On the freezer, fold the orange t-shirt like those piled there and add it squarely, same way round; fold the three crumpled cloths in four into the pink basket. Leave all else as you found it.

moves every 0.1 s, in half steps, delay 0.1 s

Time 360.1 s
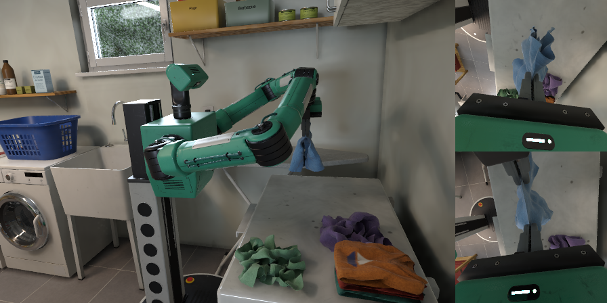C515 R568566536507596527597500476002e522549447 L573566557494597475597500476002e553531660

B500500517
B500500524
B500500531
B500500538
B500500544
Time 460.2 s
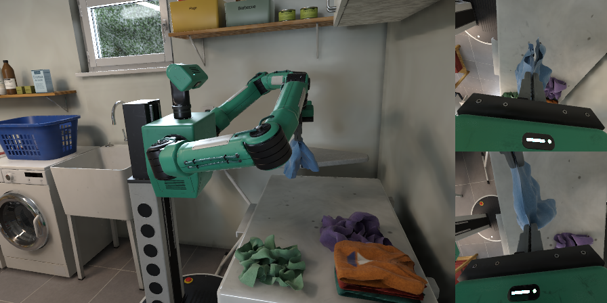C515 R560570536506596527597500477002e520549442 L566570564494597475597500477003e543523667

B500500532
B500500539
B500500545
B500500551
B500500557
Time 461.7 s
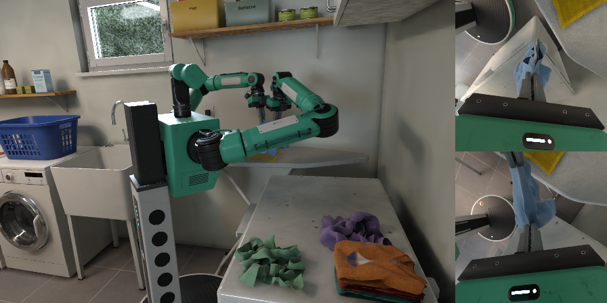C515 R551570620488596525590500544002e578549518 L537570646512596476590500544003e458523710

B500500588
B500500587
B500500585
B500500583
B500500581
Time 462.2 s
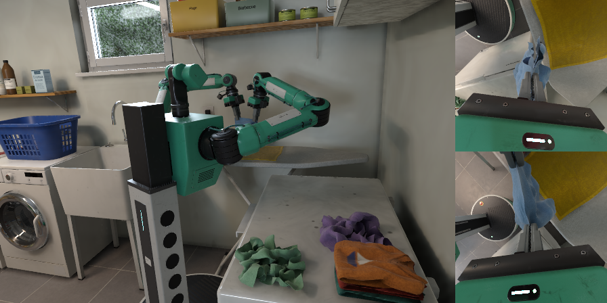C515 R528570652481596520572500569002e586549564 L507570673518596481572500569003e412523709

B500500577
B500500573
B500500569
B500500565
B500500559
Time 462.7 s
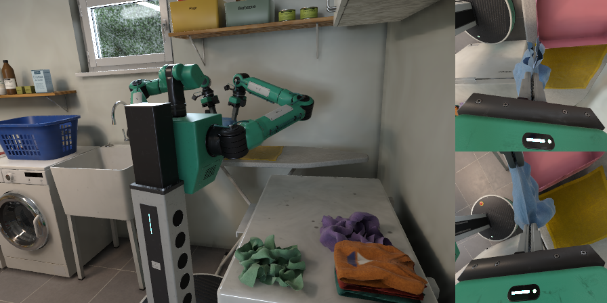C515 R501570673476596514551500586002e580549605 L476570687523596487551500586003e373523696

B500500553
B500500547
B500500541
B500500534
B500500527
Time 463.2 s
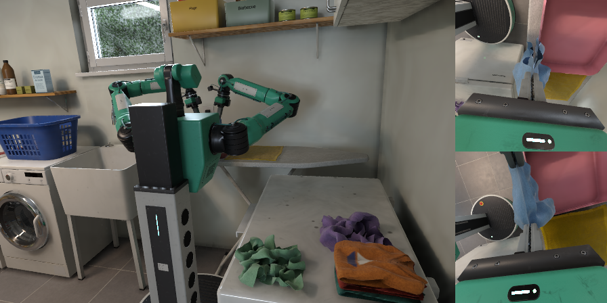C515 R481570683474596510535500594002e570549631 L453570692525596491535500594003e350523682

B500500519
B500500512
hold
hold
hold
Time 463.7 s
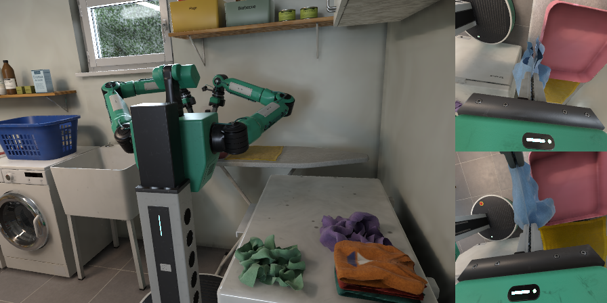C515 R475570685474596508530500595002e566549639 L447570693525596492530500595003e342523676

hold
hold
R489518475 L489518475
R477538452 L479538450
R472546441 L472546441
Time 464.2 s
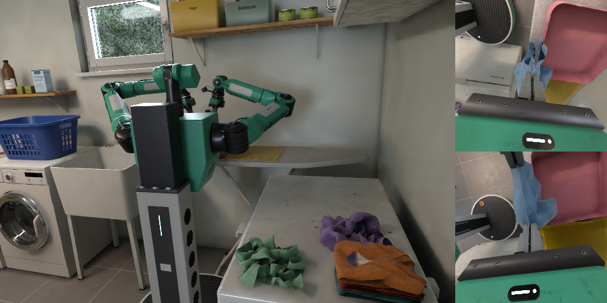C515 R474573682474596508530500595002e566549639 L446573690525597492530500595003e341523676

R475544443 L473544445e472514492
R483550460 L484550462e484514499
R494556480 L493556479e494516506
R499560490 L499560490e500520511
R500556497 L499556496e501522513
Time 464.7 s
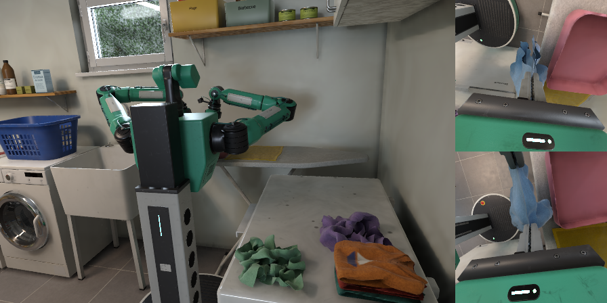C515 R469586672474596508530500595002e568555638 L441586680525597492530500595003e335527675

R504540518499500501500 L503540520497500500500e508522517
R511524545496500501500 L510522547496500501500e518518521
R516516564493500501500 L514516562494500503500e527518524
R516516566493500501500 L514516565494500503500e530518524
R516514564496500501500 L514514565496500501500e528518523
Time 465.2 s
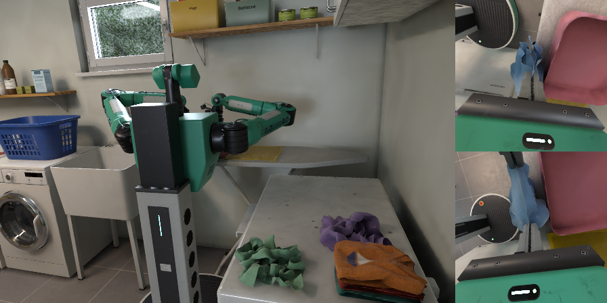C515 R471595682473596504530504595002e568562640 L443595690524596488530504595003e338532679

R516512561496500501500 L514512562496500501500e531516523
R514510559496500501500 L513508561496498501500e534516523
R516506561496500501500 L513506561496498501500e535514521
R513504561496500501500 L513504561494500503500e538514521
R514504559494500500500 L511504559494500503500e538516521
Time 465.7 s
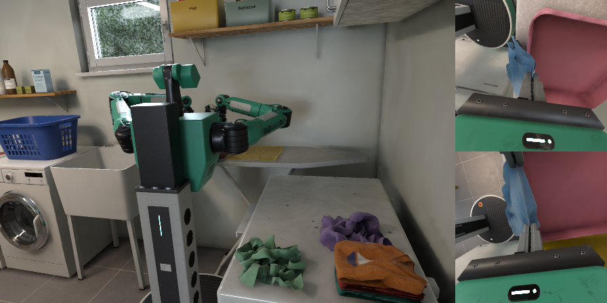C515 R475598699471596500530509595002e563565644 L447598707523596484530509595003e346536685

R514504559494500500500 L511504559496500501500e541516521
R513504558496500501500 L511504559496500501500e542516520
R513508552496500501500 L511506554494498503500e541518518
R514512545493500501500 L513510547494498503500e544518518
R513514544493500501500 L511512542496500501500e542518517
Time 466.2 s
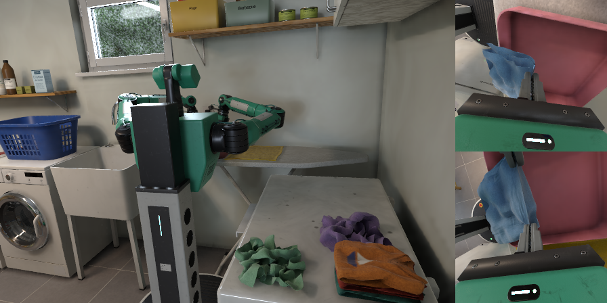C515 R478600715469595494530515594002e556566649 L450600722521595478530515594003e355540690

R513514544496500501500 L510512544496500501500e542522517
R511512542496500501500 L510512544496500501500e545522517
R513514541494500500500 L508514542494500503500e549522516
R510520535494500500500 L508518537494500503500
R508524528496500501500 L507522530496500501500
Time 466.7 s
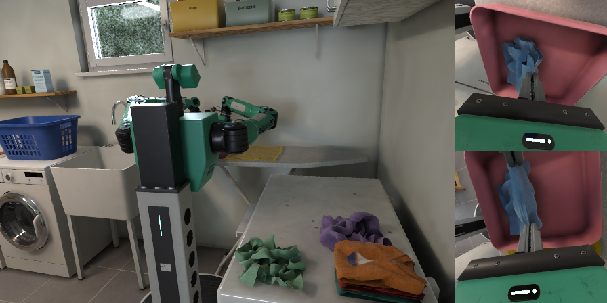C515 R481604727468594489529521593002e548567654 L453604734519594473530521593003e366544693

R508524525497500500500 L507524527496500501500
R508524525497500500500 L506524525496498501500
R508524525496500501500 L506524525496498501500
R508526525496500501500 L506524525
R510526524494500500500 L507524527497500503500
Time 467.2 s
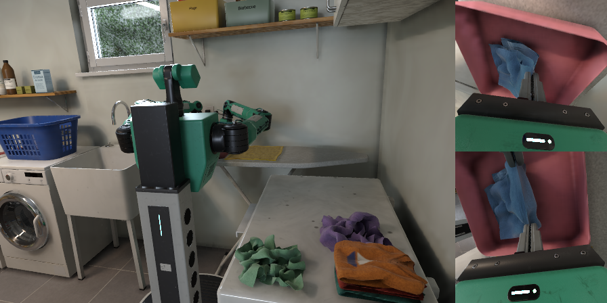C515 R483611734466593485529525592002e540570657 L455611742519593469529525592003e374551696

R508526523 L506524525496500501500
R508524520497500500500 L504524521496500501500
R507522516 L504522516e540520503
R507520513499500499500 L504520516500500503500
R507522513499500499500 L503520514499500501500
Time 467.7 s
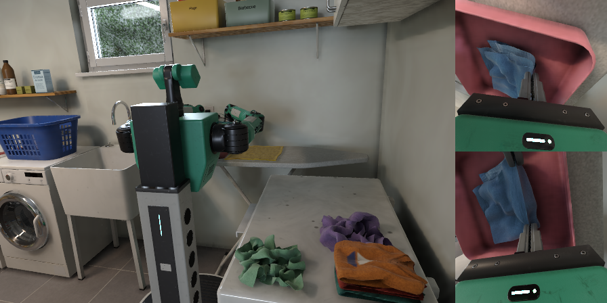C515 R484617741466592482529528591002e531573661 L457617748518592466529528591003e384557697

R507524513497500500500 L503522514499500501500
R504524513 L503522517499500501500
R506522514497500500500 L504522516499500501500
R507520510 L503518511499500501500
R504512501 L500510506
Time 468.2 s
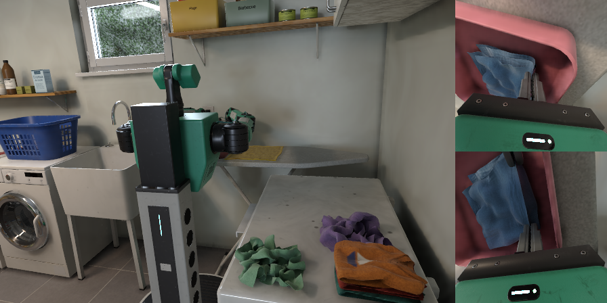C515 R486623746465591480529531591002e519574663 L458624753517592464529530591003e392563697

hold
hold
L500502497
hold
hold
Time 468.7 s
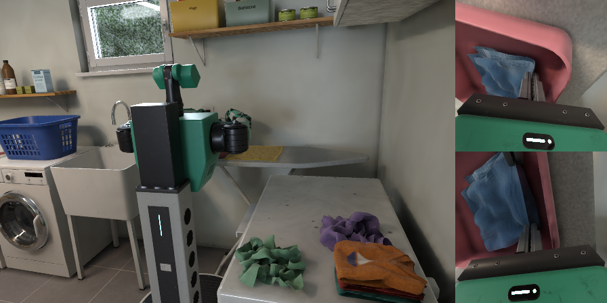C515 R486624746465591480529531591002e513574664 L458624754517591464529531591003e395565697

R503500497508500497500 L500502500510500499500
R504500501517500494500 L501502504517500497500
R506500503521500493500 L503500506520500494500
R506502506521500493500 L503502506523500494500
R504502507523500494500 L501504507523500494500e465484499
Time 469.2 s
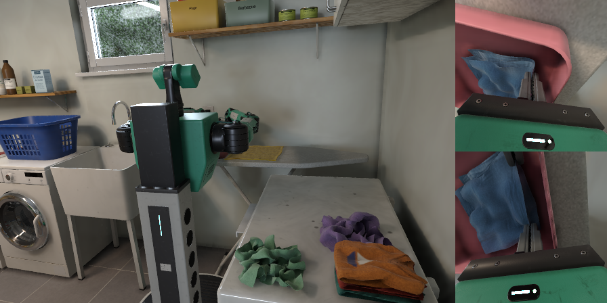C515 R486624747468594490530520593002e524575662 L459624755520594473530520593003e390562698

R504502507523500494500 L500504508523500494500
R504502507523500494500 L503504508523500494500
R504502507520500494500 L501504507520500494500
R503502503513500496500 L500502503513500496500
R503502500506500497500
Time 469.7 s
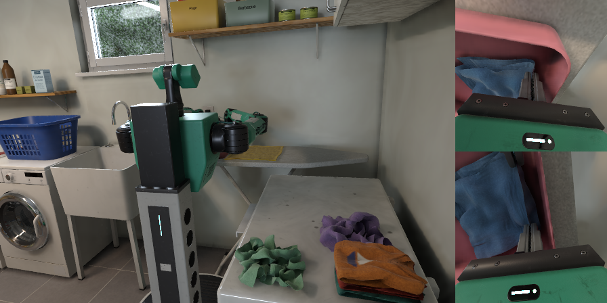C515 R487625750473596507530502595002e535575659 L459625757525596491530501595003e380558697

hold
hold
R501500493501500499510 L499500496501500501510
L499500493501500501509
R499500490 L500496492
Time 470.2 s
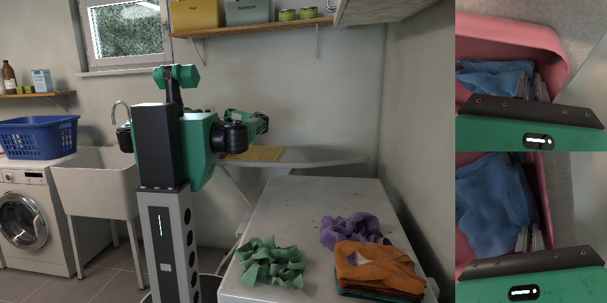C515 R487625750473596508530500595012e537575659 L459625758525596492530500595013e378558697

R497494489 L499492490
R499480490 L499480493
R500468494 L500470494e507488499
R500462497 L501462496e508484497
R500462497500500500503 L501460496500500500503e508484497
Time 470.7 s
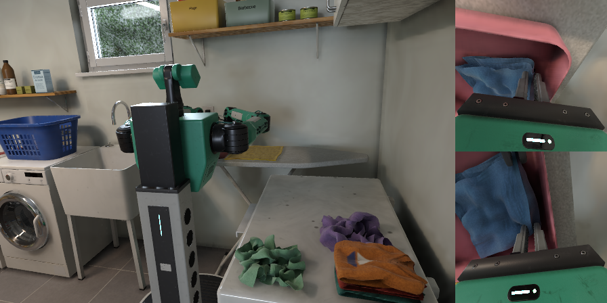C515 R487621748474596509530500595012e538573658 L459621756525597492530500595012e377555697

R500462497 L500462497e508488497
R499458493500500500504 L499458493500500500504e506484497
R494440475 L494440475e487472493
R490416456500500500505 L490418456500500500505e472458489
R489402446 L489404446e466450483
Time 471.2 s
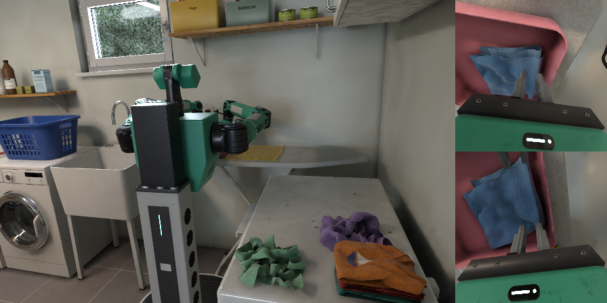C515 R486609746474596508530500595024e539568657 L458609754525597492530500595024e375549696

R487404445500500500504 L489404443500500500504e470450482
R487406445 L489406446e472454480
R487408448499500501505 L487406448500500500505e475456480
R486406446 L487406448e476458479
R489412449 L489412449e482460479
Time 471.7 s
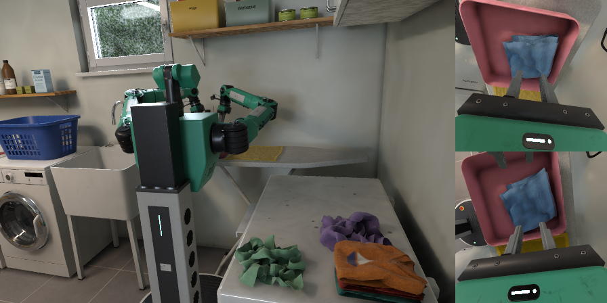C515 R483584732474596508530500595033e547556653 L455584740525597493530499595033e365535690

R493442465 L493444465
R499480487500500500500 L497478486
L501500499497500500500
R501502501
hold
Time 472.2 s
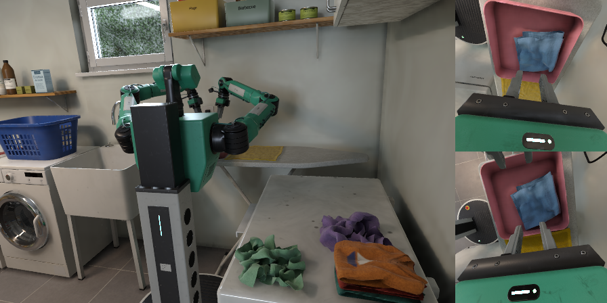C515 R482575727474596508530500595033e549550651 L454575734525596492530500595033e362529687

B500500497
L500496497 B500500491
L501498499 B500500483
B500500476
R503498497 B500500469
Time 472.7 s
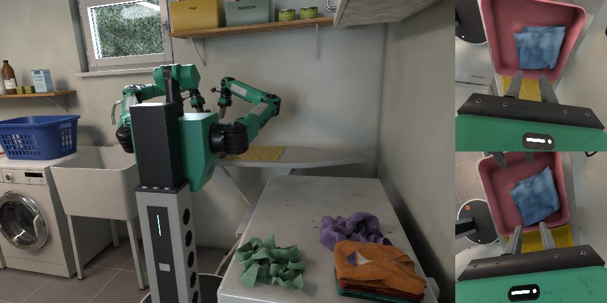C515 R487575725474596509533500594033e551550648 L459575734525596491533500594033e365529689

B500500462
B500500455
B500500449
B500500443
B500500438
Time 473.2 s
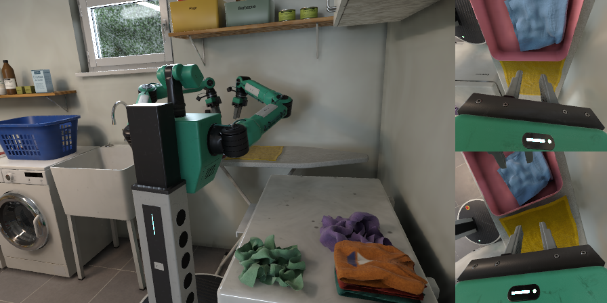C515 R511575715476596513548500588033e562550631 L485575728523596487548500588033e384529698

B500500433
B500500429
B500500425
B500500421
B500500418
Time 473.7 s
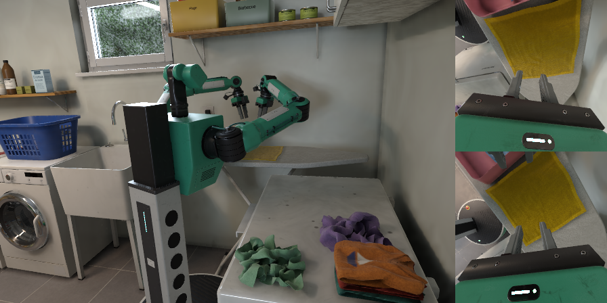C515 R547575692480596519568500573033e574550598 L525575711519596482569500573033e418529707

B500500415
B500500414
B500500412
B500500412
B500500412
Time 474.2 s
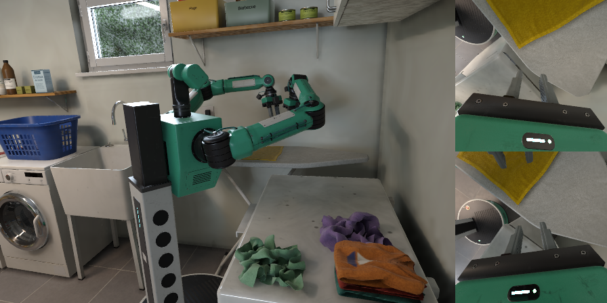C515 R581575652487596524587500548033e578550555 L566575677513596477588500548033e462529706

B500500413
B500500414
B500500417
B500500419
B500500422
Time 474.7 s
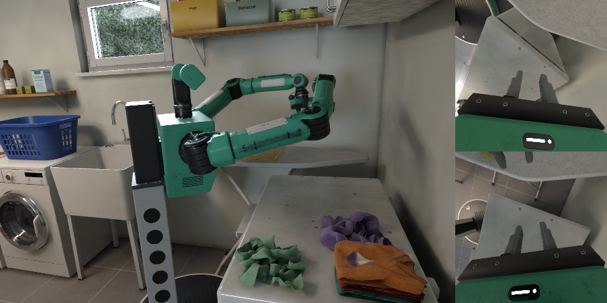C515 R601575603495596527598500519033e568550512 L594575632505596474598500519033e505529692

B500500425
B500500430
B500500434
B500500439
B500500445
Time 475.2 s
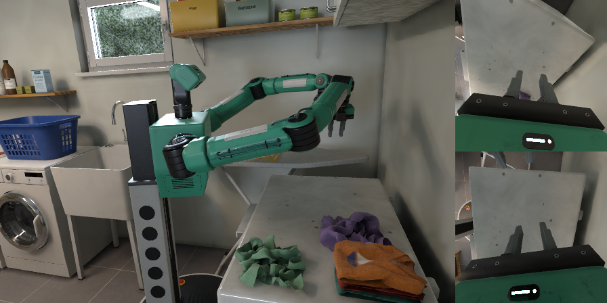C515 R605575560502596528600500493033e549550479 L606575589498596474600500493033e536529669

B500500451
B500500457
B500500464
B500500471
B500500478
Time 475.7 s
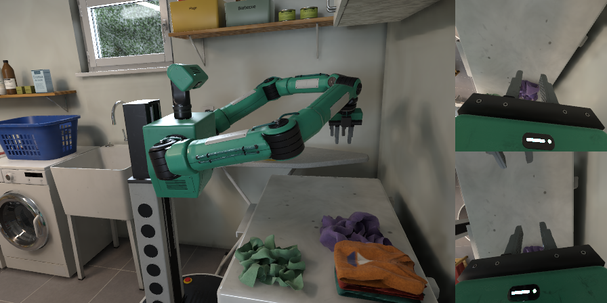C515 R602575533506596527597500478033e533550461 L608575562494597475597500477033e553529651

B500500484
B500500492
hold
hold
R486500486499486496500 L493498510497500500500
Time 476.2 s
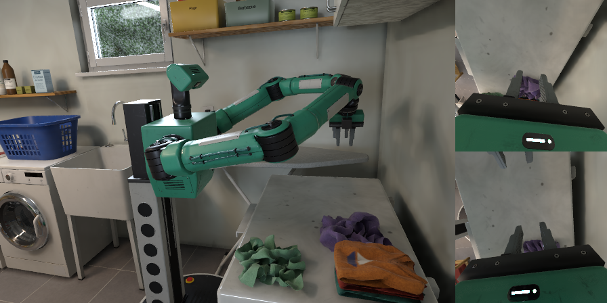C515 R601575527507596527596500474033e528550457 L608575555493596475596500473033e557529645

R476502467496474490503 L489496514494500500500
R469502458496468487500 L486494517493498501500
R469502460496468487505 L484494518493498501500
R470504459494468489500 L486496520493500501500
R472504460494468489500 L489496520493500501500
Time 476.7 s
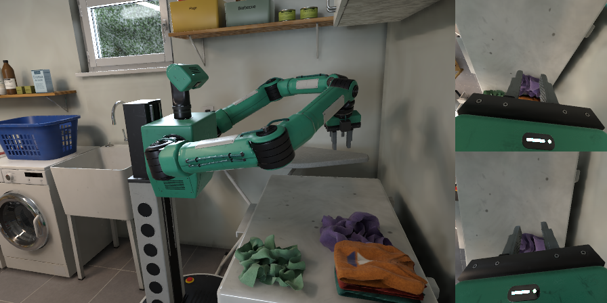C515 R595576519510596525600491497038e524552448 L605574559492595470597499474033e555530651

R470502462494468489500 L487498518494500503500
R470502462496468490503 L487496518494500503500
R470502462496466490500 L486496520493500501500
R472502460494466489500 L487496521493498501500
R472502460494468489500 L486496520493498501500
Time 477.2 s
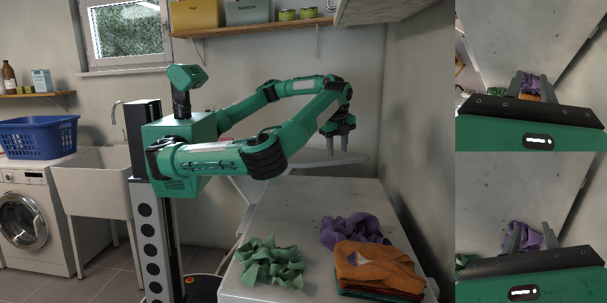C515 R588577509512596524594481528041e517555438 L603574565491593464597500475033e553533659

R470502462494468489504 L487494518493500501500e492506523
R470504462494468489500 L487494518493500501500e492506523
R472504460494468489500 L487496518493500501500e493508521
R472502460496468490500 L487496521494498503500
R470502462496468490503 L487496521494498503500
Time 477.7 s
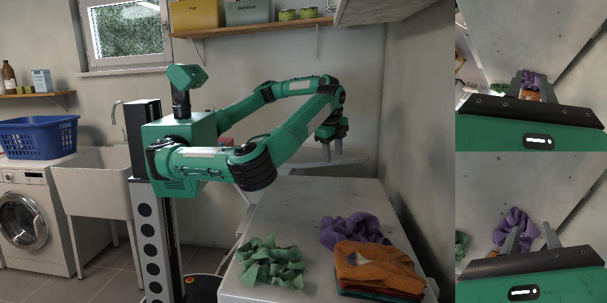C515 R581578498515596524580474554045e509558428 L600573570490590458597499475033e550535667

R470502462496468487500 L486496520493500501500
R470502462496468487500 L487496518493500501500
R470502462494468489500 L487496518493500501500
R472506463494468489500 L489496520493500501500
R475516463492470489500 L489498523492500503500
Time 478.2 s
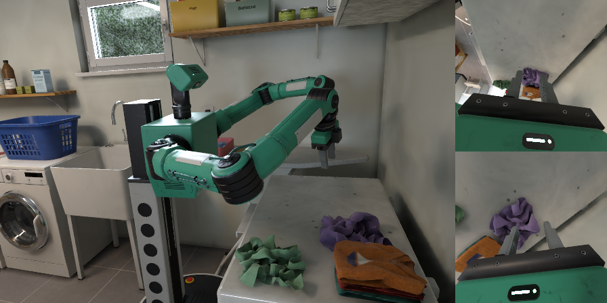C515 R574579489518595525557469576048e500561420 L597572575489587453597499476033e547538674

R477528466489470489503 L490498524492500503500
R479534467486470486500 L492498525492500503500
R479534467487470484500 L493498527492500503500
R479534467487472484500 L490498527492500503500
R479534467487472484500 L490498527490500501500e484512524
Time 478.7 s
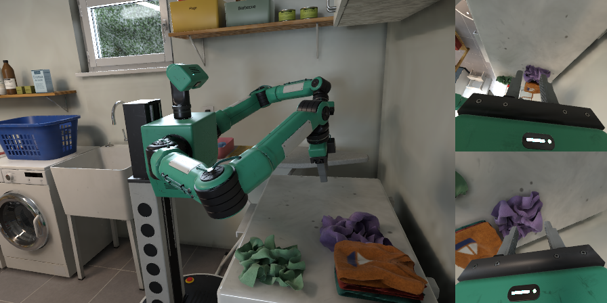C515 R569587480524595521530472591051e490566413 L596572581487583446597500476033e544542681

R479534467487472484500 L492498525490500501500
R479534467486470486500 L493498527493500501500
R479534467486470486500 L492500525493500501500
R479534467487470484500 L492498525492500503500
R479534467489472486500 L492498525492500503500
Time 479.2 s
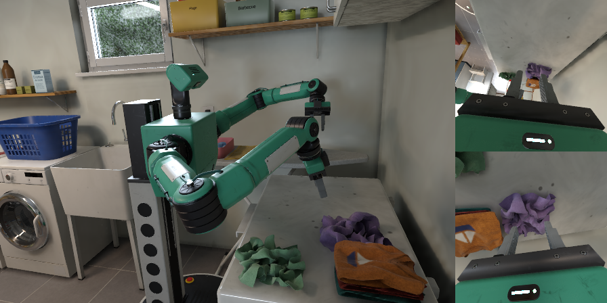C515 R564597471531593517501482598051e478571407 L594572588486578440597500476033e539546688

R479532467489472486500 L492498525492500503500
R479534467486472486500 L492500525490500501500
R479534470486470486500 L493498527490500501500
R479534470487470484500 L492498528492500503500
R480530472489472486500 L492498525493500501500
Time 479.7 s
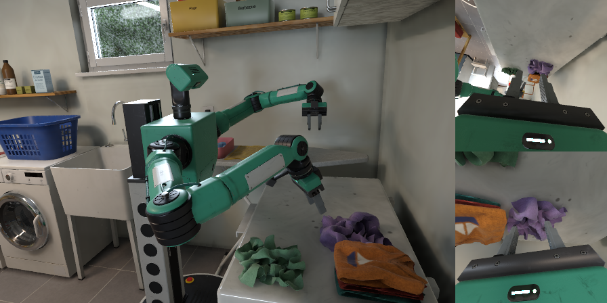C515 R559606463539591516473494596051e464575403 L593572595484573433597500476033e535551694

R486518480492484492500 L493498516
L497498506497500500500
R499500499
R500500500500500500500
hold
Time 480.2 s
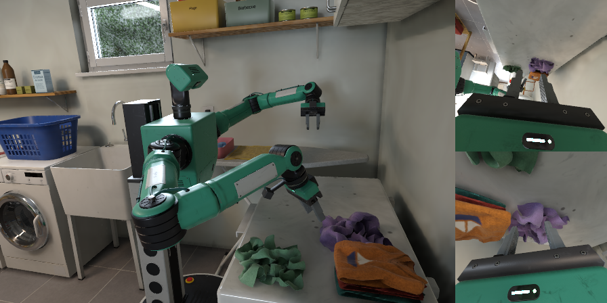C515 R557610460542589516464500593051e457576401 L592572598483570431597500476033e532553697

R499500501500500500497
R506518503500502500500e510500501
R513540504500504500500 Le500490497
R516552504500504500500
R514554506500504500497
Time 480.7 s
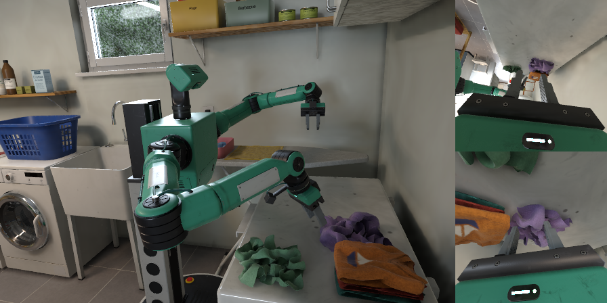C515 R559615460542589515465500594048e458577401 L592572598484571431597500476033e532552697

R514552506501506499500
R516550507
R517546506
R521538507500502500500
R520532508
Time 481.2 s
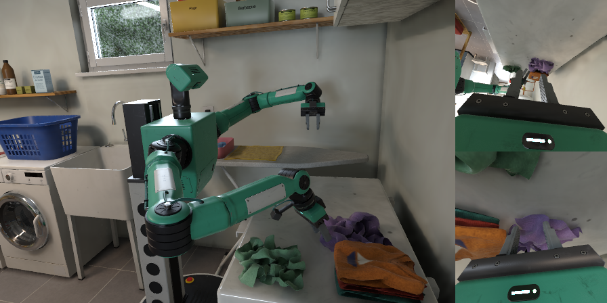C515 R563629462543589515468500595045e462582402 L592572598483571431597500476033e532551697

R520530508
R516530507
R513526504
R506514503
hold
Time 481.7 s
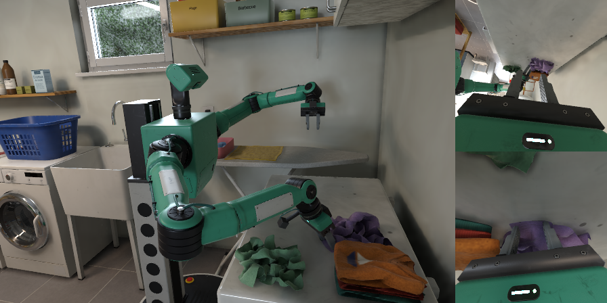C515 R568636463543589514469500595045e467585404 L592572598483571431597500476033e532551697

hold
hold
R499504501500500500494
hold
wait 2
R497504500499500501494
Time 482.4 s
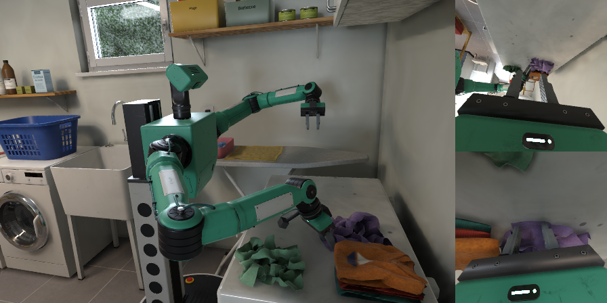C515 R568636463544589514469500595039e467585404 L592572598483571431597500476033e532551697

hold
hold
hold
R497504500500500500495
hold
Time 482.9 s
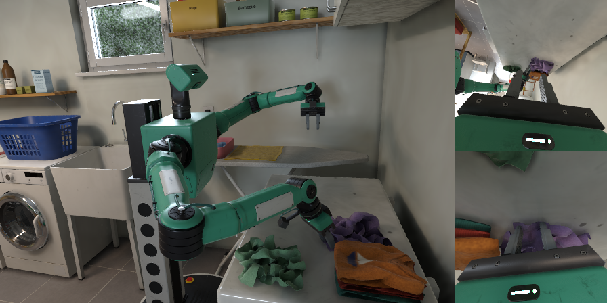C515 R568636464543589514469500595028e467585404 L592572598483571431597500476033e532551697

hold
hold
R499504499500500500494
hold
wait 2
R497506500499500501494
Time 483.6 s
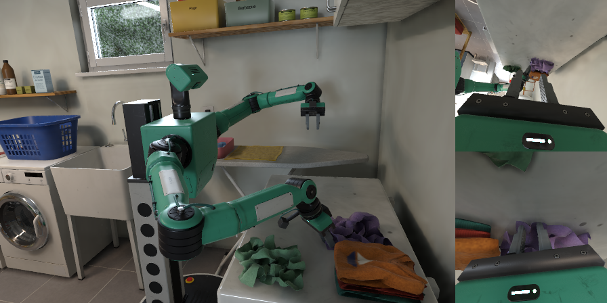C515 R568636463544589514469500595022e467585404 L592572598483571431597500476033e532551697

hold
hold
hold
R497504500500500500494
hold
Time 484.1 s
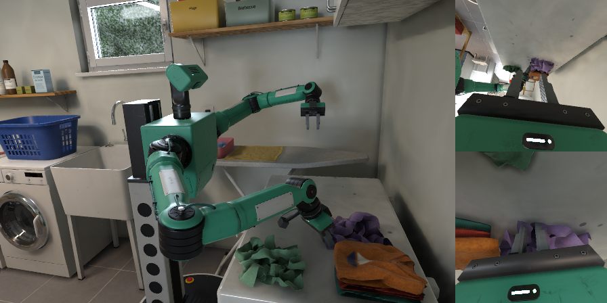C515 R568636464543589514469500595011e467585404 L592572598483571431597500476033e532551697

hold
hold
R497506500500500500497
hold
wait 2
R497506500500500503495
